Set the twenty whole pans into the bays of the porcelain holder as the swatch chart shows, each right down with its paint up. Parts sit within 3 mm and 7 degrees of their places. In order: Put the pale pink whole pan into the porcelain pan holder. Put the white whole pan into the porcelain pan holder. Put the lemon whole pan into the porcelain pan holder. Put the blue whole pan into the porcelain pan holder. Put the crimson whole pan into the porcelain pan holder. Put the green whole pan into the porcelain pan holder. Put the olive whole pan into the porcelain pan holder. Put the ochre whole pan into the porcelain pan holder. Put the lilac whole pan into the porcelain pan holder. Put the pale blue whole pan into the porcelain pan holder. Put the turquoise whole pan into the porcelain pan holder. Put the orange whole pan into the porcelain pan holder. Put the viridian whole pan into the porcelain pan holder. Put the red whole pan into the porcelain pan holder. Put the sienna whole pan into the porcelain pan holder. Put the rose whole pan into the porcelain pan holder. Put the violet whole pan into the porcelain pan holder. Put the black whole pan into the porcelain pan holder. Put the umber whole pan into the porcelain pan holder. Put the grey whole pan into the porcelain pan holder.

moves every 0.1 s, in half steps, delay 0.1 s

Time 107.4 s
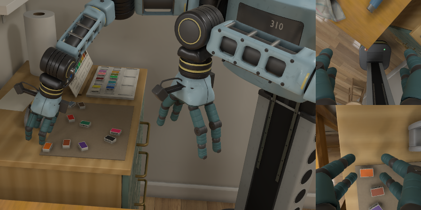C530 R431649463469595503509500600041t519471631i519529631m481528631r481472631e480571527 L524606407500600500441500581112t519566631i519434631m481434631r481566631e590562369

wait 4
R503498504
hold
hold
hold
R505510496500494500500
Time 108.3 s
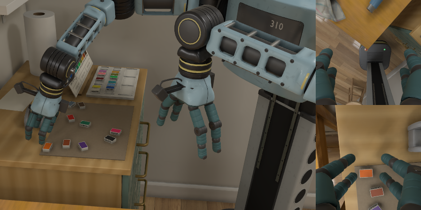C530 R430649464469595503509500600041t519471631i519529631m481528631r481472631e480571527 L524606407500600500441500581112t519566631i519434631m481434631r481566631e590562369

R505520491500490500500
R505532491
R506534494
R506530497500498500500
R504522497
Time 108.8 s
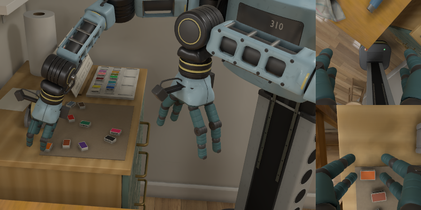C530 R431655462469595502504500600041t519471631i519529631m481528631r481472631e480574525 L524606406500600500441500581112t519566631i519434631m481434631r481566631e590562369

R503514499
hold
hold
Rt500505500i500495500m500496501r500505500
hold
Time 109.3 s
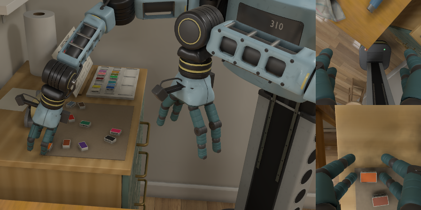C530 R431657462469595501504500600039t519472631i519528631m481527631r481472631e480575525 L524606407500600500441500581112t519566631i519434631m481434631r481566631e590562369

Rt500505500i500495500m500496500r500505500
Rt500505500i500495500m500495500r500505500
Rt500505500i500495500m500494500r500505500
hold
Rt500502499i500496499m500495499r500504499
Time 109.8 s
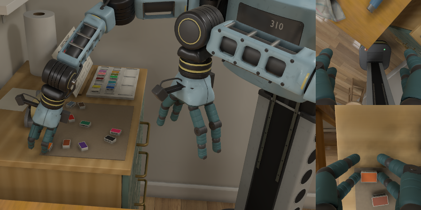C530 R431657462469595502504500600024t519480631i519520631m481523632r481479631e480575525 L524606407500600500441500581112t519566631i519434631m481434631r481566631e590562369

Rt500504498i500492497m500490497r500509497
R502496501t500507497i500489496m500486495r500513495
R503480504500502500500i500491497r500512496
R504460509500508500500
R510440532500520500500t500499500i500500501m500490497r500509497
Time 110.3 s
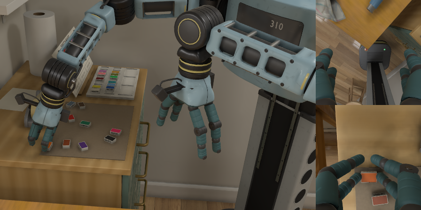C530 R431654462469595502505500600006t519487628i519510628m481521631r481480631e480573526 L524606406500600500441500581112t519566631i519434631m481434631r481566631e590562369

R516430559500532500500t500495502i500507502m500495499r500503499
R521430584500542500500t500492503i500510503m500499500r500500501
R525436602500546500500i500509502r500500501
R528448613500548500500i500506502
R530458618501550498500m500498500r500502499
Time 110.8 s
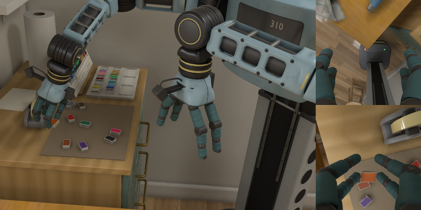C530 R435641479470595509532501595023t519480631i519519630m481522631r481478632e482567541 L524606407500600500441500581112t519566631i519434631m481434631r481566631e590562369

R532472619501550498500
R533482617501550498500
R533490617501550498500m500497499
R531494616503548499500r500503499
R532498615503548499500
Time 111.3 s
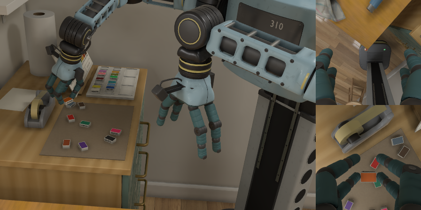C530 R441638503476595518562501578025t519479631i519520631m481522631r481478631e489568560 L524606407500600500441500581112t519566631i519434631m481434631r481566631e590562369

R533500613503548499500m500497499
R533498613501550498500
R533498613501550498500m500496499
R533496613501550498500
R533498613503550499500r500504500
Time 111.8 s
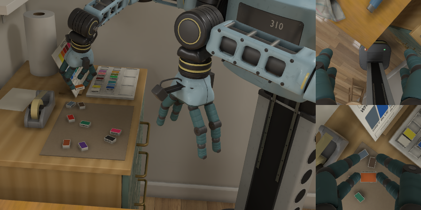C530 R447637526484595525585501553025t519479631i519520631m481522631r481478631e499570574 L524606407500600500441500581112t519566631i519434631m481434631r481566631e589562369

R534504614503550499500
R534510614503548499500r500504499
R534522614501548498500m500495500e565518544
R535534609500548500500r500505499
R531546598500546500500
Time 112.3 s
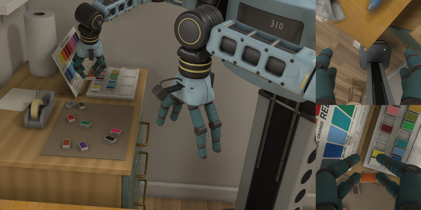C530 R453640550494595530598500521025t519479631i519520631m481521632r481479631e512573584 L524606407500600500441500581112t519566631i519434631m481434631r481566631e589562369

R528554583502542501500m500495499r500505499
R521552559503534499500
R513544534502524501500m500495498r500505498
R508528515500514500500
hold
